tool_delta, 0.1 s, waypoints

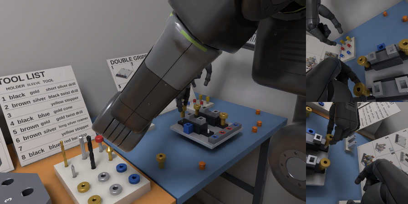R 189 273 915, 0 100 0, -97 0 -23, 21, tips 15 22 124, 15 73 125, 6 44 74, -10 40 66, -22 39 60. L 96 313 763, 0 100 0, -51 0 -86, 12, tips 15 -28 124, 16 -65 125, 6 -45 62, -10 -43 56, -22 -41 51. Base. Camera 425, -2 36 93, 100 4 0

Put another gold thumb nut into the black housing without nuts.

R500499500500500499501t500500500i499500500m500500500r500500500l501500499 L500498507500500500488t502481495i502518494m500501501r500500500l501501501 B500500500
